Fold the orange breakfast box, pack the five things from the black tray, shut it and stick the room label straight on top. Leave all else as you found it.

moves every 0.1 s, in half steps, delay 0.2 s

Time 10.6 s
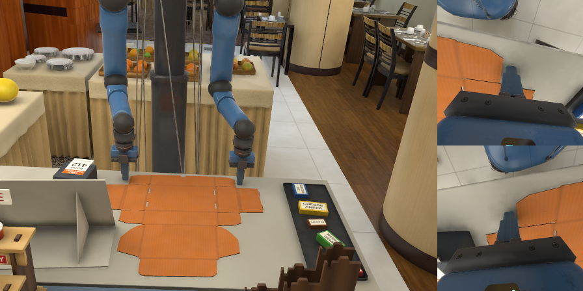C526 R425715604500600500600500506000e401643679 L535716610500600500600500506000e511645685

R516508500501502498500
R514508499
hold
hold
R510500498 L493498499
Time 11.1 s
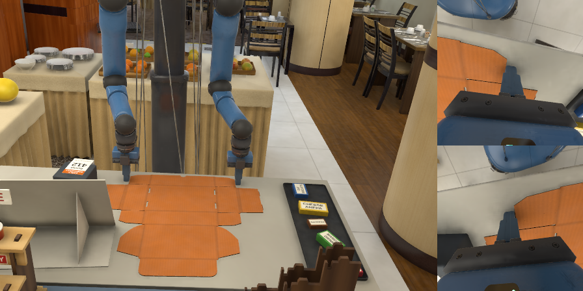C526 R426716604499600500600501505000e400643678 L533716610501600500600499506000e511645685

R510490498 L493488499
R508476496 L495476496
R511468499 L490470500
R514462501 L483462502
R522456502 L476456501
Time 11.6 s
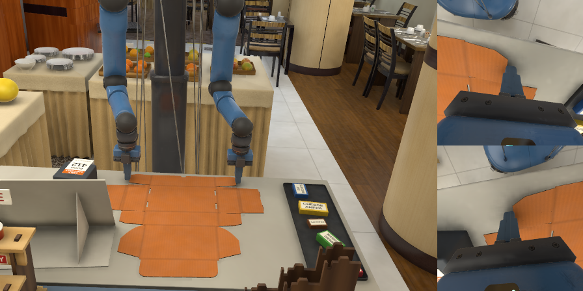C526 R427712603499600500600501506000e400643678 L533712609501600500600499506000e511645686

R536452503 L464454499
R549452503 L453456498
R563460505 L438462496
R574472504500498497500 L426472496
R579486505 L423488494
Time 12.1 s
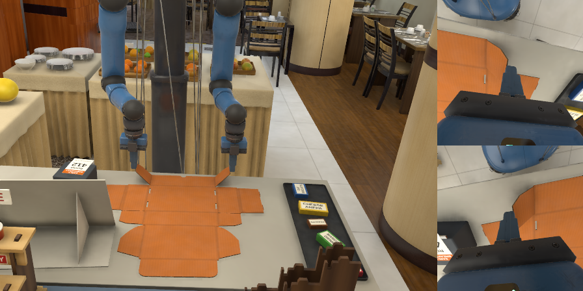C526 R437699604499600500600501505000e399644674 L523699609501600500600499506000e512645688

R579498505 L423500494
R573518505 L425518494
R565534506 L434534495
R547548505 L451548497
R532556502 L468556498
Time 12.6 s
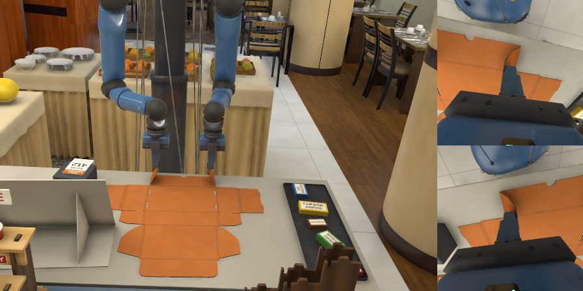C526 R455701605499600500600501506000e402645666 L504701608501600500600499506000e515645687

R514552501 L484554500
R504542501 L494544501
R500526500 L500526500
R497508500
R488484498 L510482500
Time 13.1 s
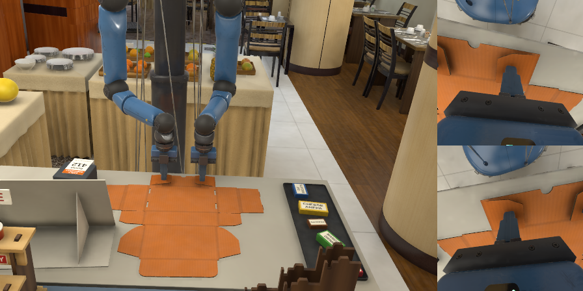C526 R461714605500600500600500506000e405645662 L498714608500600500600500506000e515645685

R476458498 L524456502
R454442496 L547442502
R434444493 L567444503
R418460480 L583460493
R413478461 L590478475
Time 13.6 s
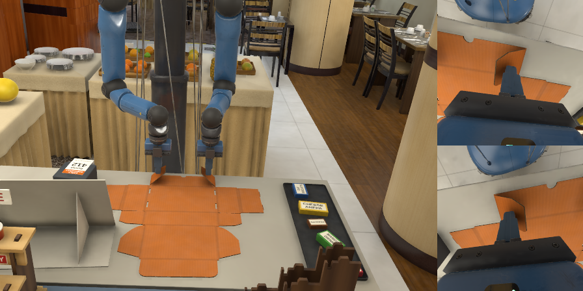C526 R452703604500600500600500506000e401645667 L508703608499600500600501506000e514645688

R429494435 L580494446
R451506414 L563506422
R468514402 L549514408
R478516397 L538518402
R482516398 L533516403
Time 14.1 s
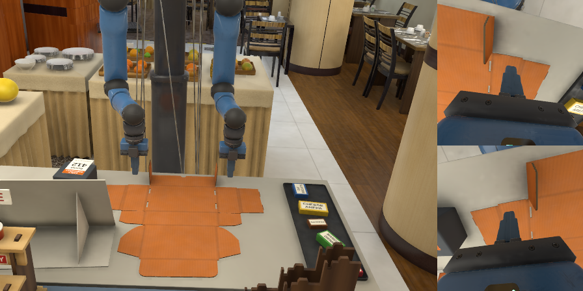C526 R436701589501600500600499506000e405645665 L526701595499600500600501506000e513645676

R483516401 L530516406
R483516401 L532516407
R484516399 L531516404
R484520399 L531518404
R485524408 L529524410
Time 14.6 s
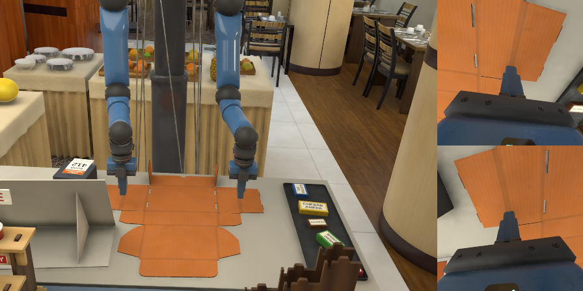C526 R430707559500600500600500506000e412642636 L535707565500600501600500506000e520639642

R492534440 L515534440
R500542474 L502542476
R504532498 L495534496
R506516502 L494516501
R510510503 L490508502
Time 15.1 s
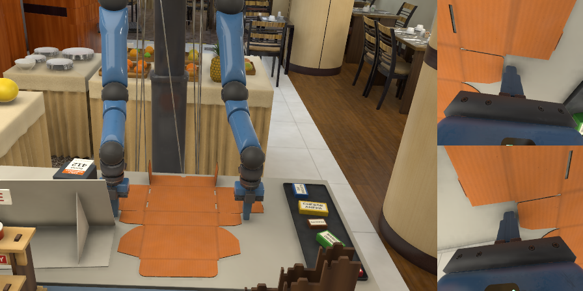C526 R428716545500600501600500506000e414636621 L538716551500600501600500506000e524629625

R517510504 L484508500
L487508500
hold
R510510503
hold
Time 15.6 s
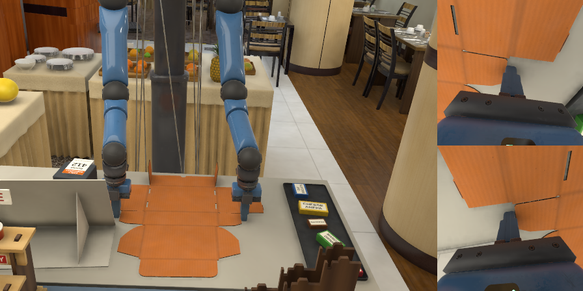C526 R429716545499600500600501506000e415636620 L537716552501600500600499506000e523629624

R509508502
R508500499 L494498498
R508490496 L495488496
R509478495 L495478496
R510468500 L490470500
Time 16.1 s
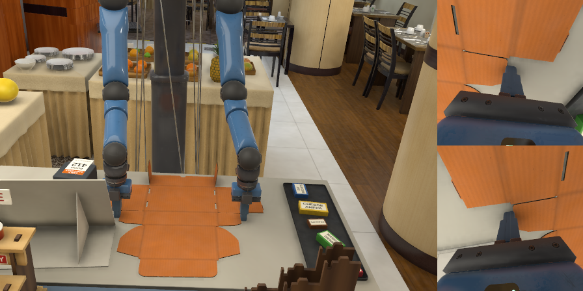C526 R430716545499600500600501506000e415636620 L537716551500600500600500506000e523629625

R515460504 L483462502
R522456505 L476454501
R536454503 L464454499
R549454503 L453456498
R565460506 L438462496
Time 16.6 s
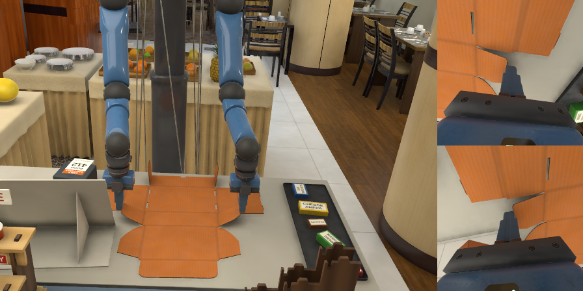C526 R434704545499600500600501506000e416636622 L533704551501600500600499506000e520631628

R575472506 L426474496
R582492507 L420492494
R582510507 L420510494
R576524505 L425526494
R566534505 L434534495
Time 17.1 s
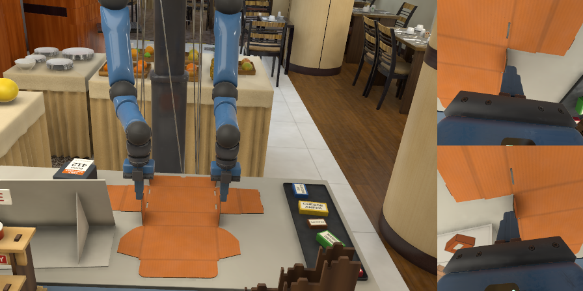C526 R451698546499600500600501506000e421635620 L516698550500600500600500506000e515632629

R549548506 L450548498
R532556505 L467556499
R516552503 L484552500
R503542500 L496542499
R498526499 L498526499
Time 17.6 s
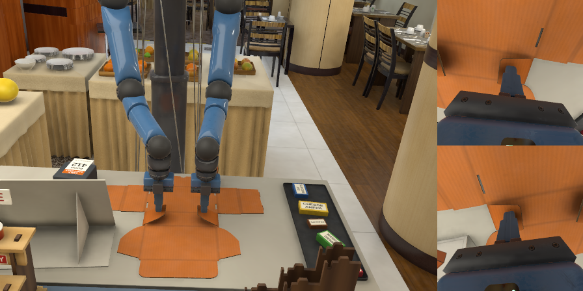C526 R465710547499600500600501506000e429631616 L502710549500600501600500506000e509630626

L502508501
R487484500 L510482503
R476460498 L525458505
R454444496 L547442502
R445442502 L567442506
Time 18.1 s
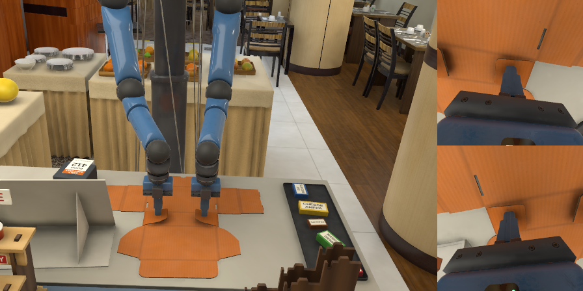C526 R462710546500600500600500506000e428631616 L504710549500600500600500506000e510631626

R483458530496500492500 L585458515
R533476561493500484500 L595478523
R556484577492502481500 L595498538
R564484577494502479500 L589508552
R562486576494500479500 L580516563
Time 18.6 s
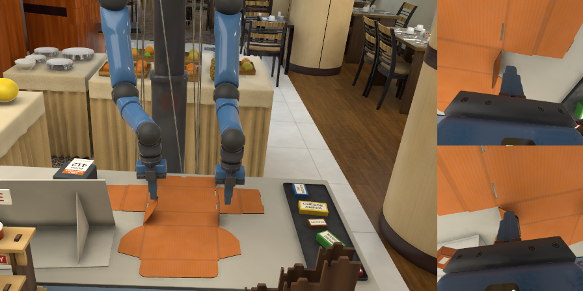C526 R461700554508600496600492506000e422638627 L524700552500600500600500506000e516633631

R560488575494500479500 L574520568
R564502567495500481500 L571522571
R567522557501500483500 L573524569
R562548535507498488500 L574526568
R554564513509498492500 L568530563
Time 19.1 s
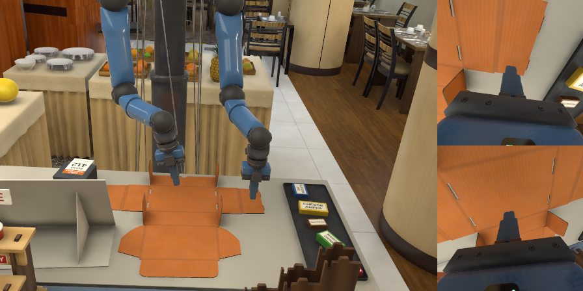C526 R479699574526596490597475506000e418643644 L546706570499600500600501506000e522639645

R533562504507498495500 L541540541
R510552500 L515546517
R500536500 L499534504
R497522500 L494518501
R499522502 L487508500
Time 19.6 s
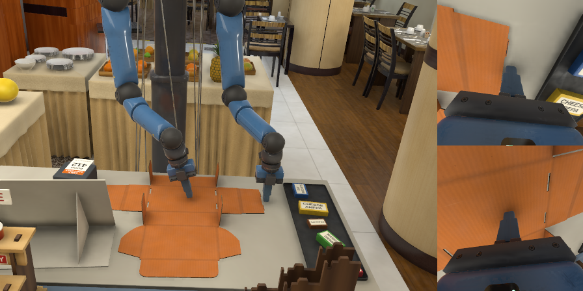C526 R489715577531595495595469506000e422642641 L558716581499600500600501506000e525641652

R498532506 L484508500
R498534506 L488508498
hold
hold
R498510506 L493486499
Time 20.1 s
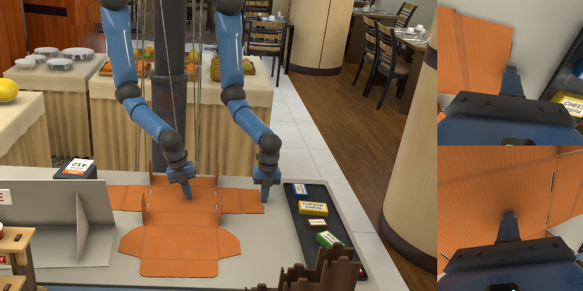C526 R489715577532595494595468506000e422642641 L557716581501600500600499506000e524641652

R496484505 L496466499
R486452499496502502500 L511470496
R473430496492504504500 L527492499
R480440499 L520512501
R498466499 L504524501
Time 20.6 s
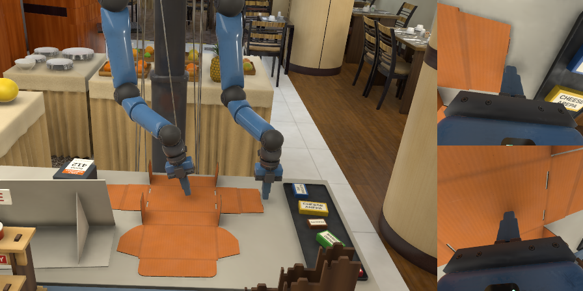C526 R485706577530595492595470505000e419643645 L559712581500600500600500506000e525642652

R521510496503500500500 L497524500500502500500
R534548499507498498500 L495518496
R524556502 L490510497
R510548500501500498500 L487508497
R501534498 L486508499
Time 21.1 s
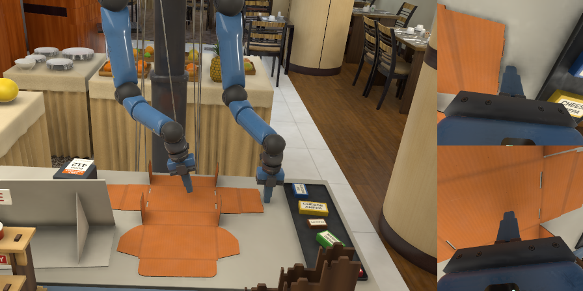C526 R490709577530595495595470505000e421642642 L559716581500600500600500505000e525641651

R498522499
R499522502
R496532505
R496534505
hold
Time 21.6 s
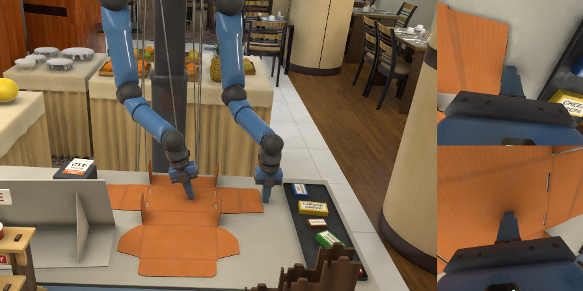C526 R490715577532595494595469505000e423642641 L558716581500600500600500505000e525641651

hold
L496498499
L493490499
L495480496
L495472496
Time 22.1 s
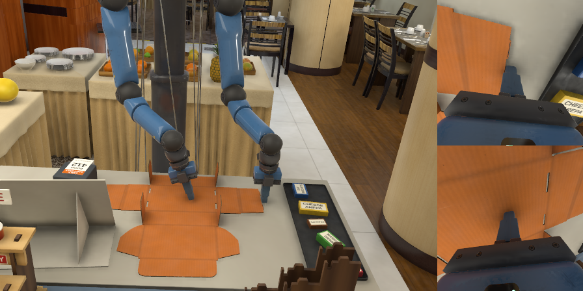C526 R490715577532594494595468505000e423642640 L556715581500600500600500505000e524642652

L491466495
L484460495
L475460493
L467462494
L461468494
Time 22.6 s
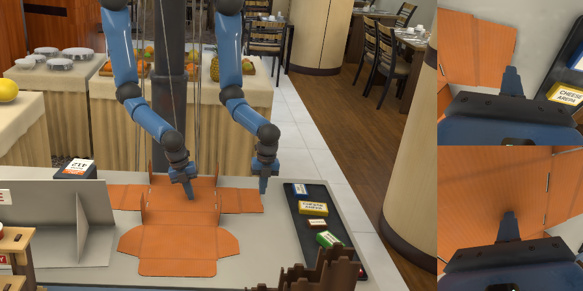C526 R490715577532594494595468505000e423642640 L552705581500600500600500505000e522642654

L461472491499500502500
L469468493492500501500
L479462501484500500500
L467472528486500499500
L452488556493500499500
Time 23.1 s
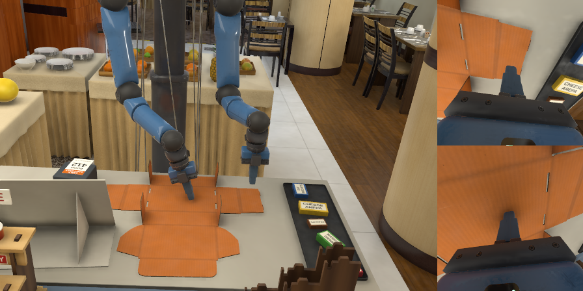C526 R490715577532594495595468505000e423642640 L543696581500600495600500505000e519643658

L445494571496500502500
L444494573496500502500
L444494573496500499500
L445494571496500499500
L443494570496500502500
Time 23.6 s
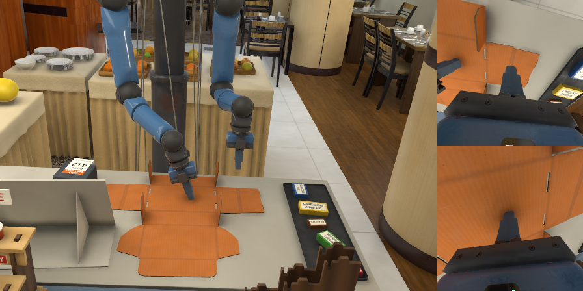C526 R490715577532594494595468505000e423642640 L528691601501599486600500505000e511645685

L445498568
L453522557504502501500
L462546541507502501500
L478550521506500502500
L495542503
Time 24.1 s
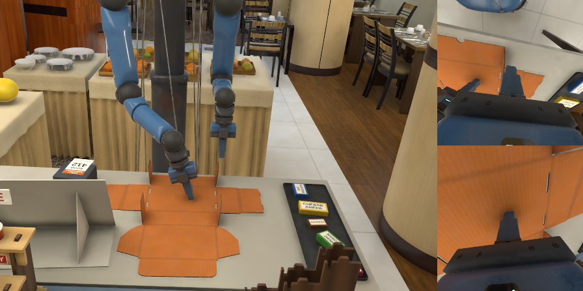C526 R490715577532594494595468505000e423642640 L514694619501599486600499505000e513640706

L501524496
L501508496
hold
hold
hold
hold
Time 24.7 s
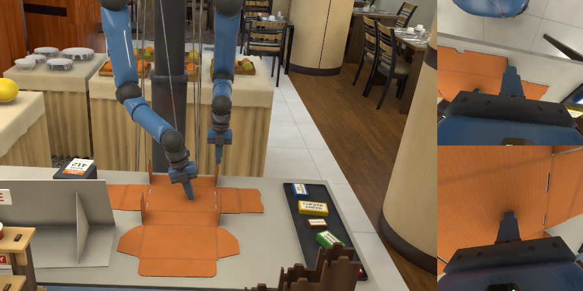C526 R490715577532594494595468505000e423642640 L513700620500599487600500505000e514640706

L503504493
L505504491
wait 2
R493534505 L502496481
R492534507 L502490468
L503484458
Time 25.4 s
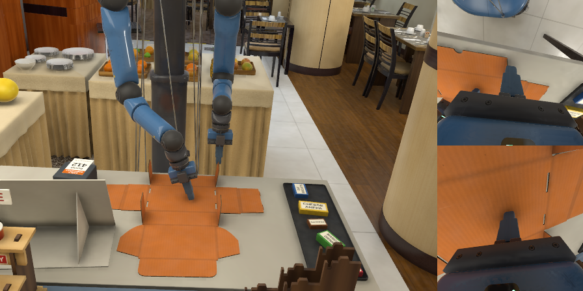C526 R490715577532594494595468505000e423642640 L513700619500599488600500505000e514640706

R492534509 L503484451
L503486443
L502492440
L502498440
L501504442
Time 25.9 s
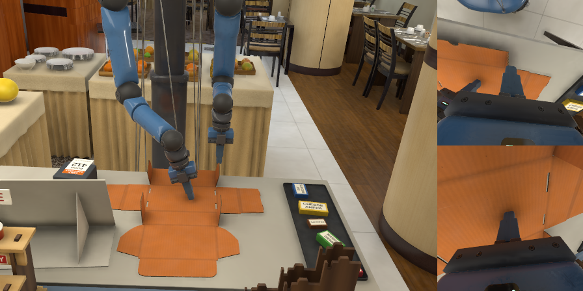C526 R490715577533594494594468505000e422642641 L513695611500599488600500505000e513643697

R491534508 L502512440
L501516442
R492534507 L501520444
R491534505 L500522446
R492534504 L500526449
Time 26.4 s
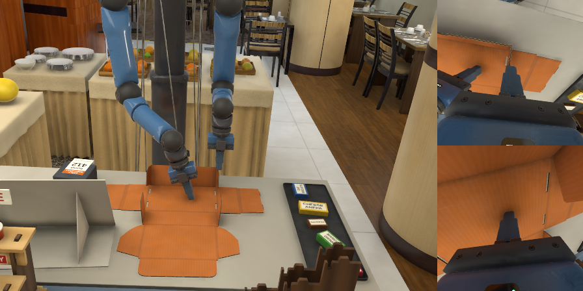C526 R490715577533594494594467505000e422642641 L513694596500599487600500505000e513645682

L501520454
L502480476496500499500
L503446487490500500500
L505456455492500501500
L511486411
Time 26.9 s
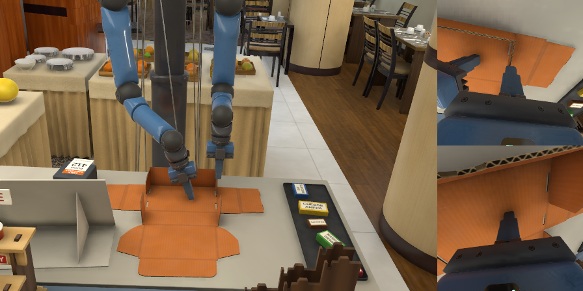C526 R490715577533594494594467505000e422642641 L513695585501599487600500505000e513645672

L512504386
L512508384
L511506385
L511506388
L510516392
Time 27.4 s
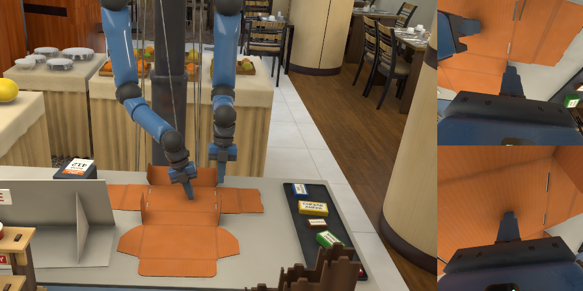C526 R490715577533594495594467505000e422642641 L515690561500599483600501505000e514640646

L508526401501500498500
L507540434
L504546470502500501500
L502532491
L500512497500500500500
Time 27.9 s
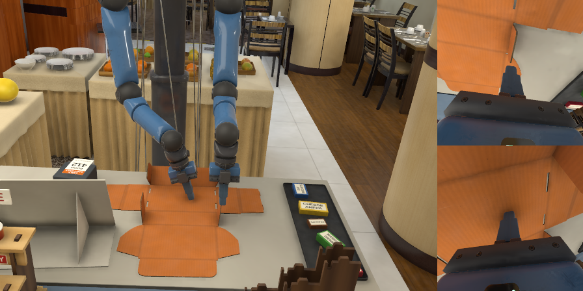C526 R490715577533594495594467505000e422642641 L517697538501599484600500505000e515630625

R492534501 L498498506
L499492514
R493534499 L499488527
R491534498 L498488537
L498492544
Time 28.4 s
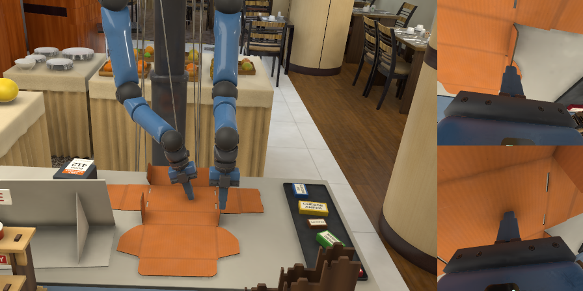C526 R490715577533594495594467505000e423642640 L517697540501599484600500505000e515633630

R493534497 L495498550
L494504555
L493512556
R491532498 L495520557
L495528557
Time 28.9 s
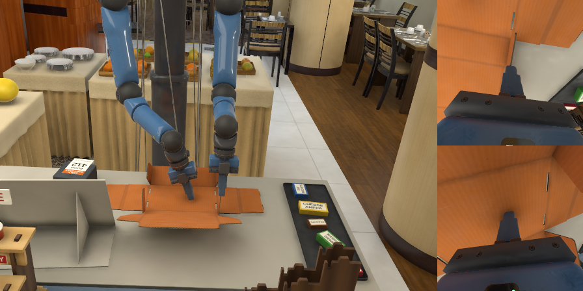C526 R490715577533594495594467505000e423642640 L516691552501598482600500505000e514639643

R492534501 L494534555
L494536552
L495536547
R492534504 L496534540
L498530524
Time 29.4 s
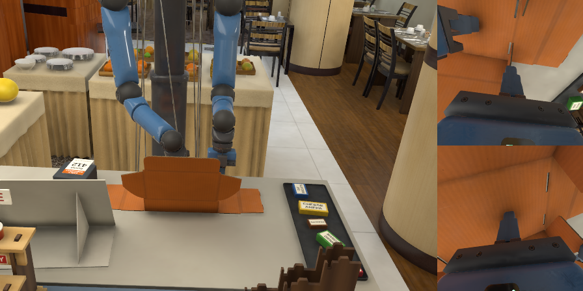C526 R490715577533594495594467505000e423642640 L514694566500599484600500505000e514643654

L499524507
hold
hold
L502516494
hold
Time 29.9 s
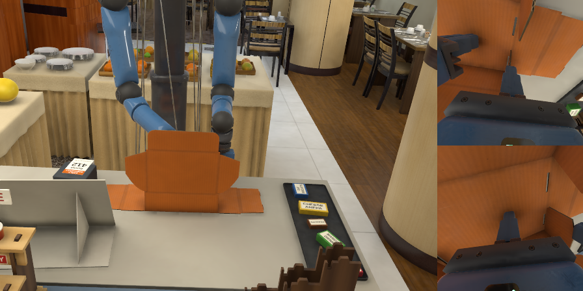C526 R490715577533594494594467505000e423642640 L514698573500599484600500505000e513644661

R489526504
R477492502498502509500
R465452502496504515500
R464420499491504514500
R462410503491504514500
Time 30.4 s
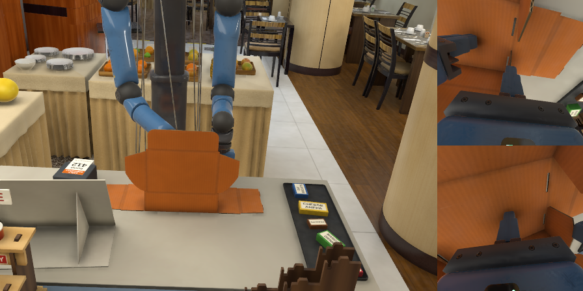C526 R488714578531595494595470505000e421643642 L514699573500599484600501505000e513644661

R446422513492502516500
R428438519492502519500
R415456526494502521500
R408468531495500522500
R407478535495500522500
